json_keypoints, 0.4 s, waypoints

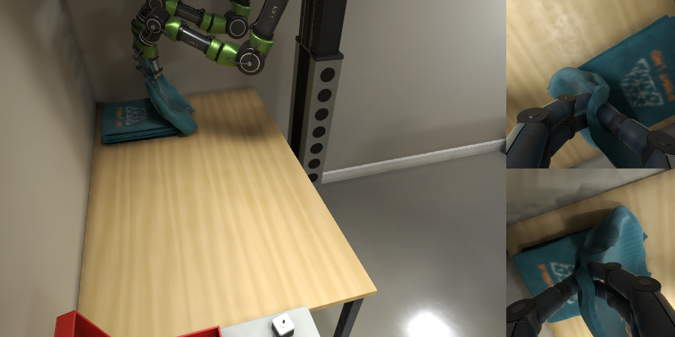R 585 -214 1093, 0 0 -100, -99 17 0, 2, tips 0 -14 145, 12 4 146, -12 5 147. L 573 15 1092, -1 0 -100, 84 -54 0, 2, tips 0 14 144, 12 -5 146, -12 -4 146. Base. Camera 498 1365 1716, -19 -75 -64, -97 23 1
{"right": {"points": [585.0, -214.7, 1213.5, 595.7, -216.2, 1093.5, 574.2, -212.5, 1093.5], "thumb": [0.0, -14.4, 144.7], "index": [11.5, 3.8, 146.4], "middle": [-11.5, 5.3, 146.8]}, "left": {"points": [573.5, 15.0, 1211.5, 581.6, 8.8, 1091.5, 563.5, 20.5, 1091.6], "thumb": [0.0, 13.9, 143.6], "index": [11.5, -5.3, 145.9], "middle": [-11.5, -4.3, 146.0]}, "base": [0.0, 0.0, 0.000]}

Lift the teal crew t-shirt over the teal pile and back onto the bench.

{"right": {"points": [613.7, -213.3, 1188.1, 624.0, -214.7, 1068.2, 604.3, -211.3, 1068.1], "thumb": [0.0, 18.9, 124.7], "index": [11.5, -21.5, 131.1], "middle": [-11.5, -21.4, 131.1]}, "left": {"points": [602.2, 16.3, 1186.1, 610.7, 11.0, 1066.1, 593.6, 21.5, 1066.2], "thumb": [0.0, -16.2, 126.1], "index": [11.5, 19.7, 131.3], "middle": [-11.5, 20.3, 131.2]}, "base": [-0.1, 0.2, 0.000]}
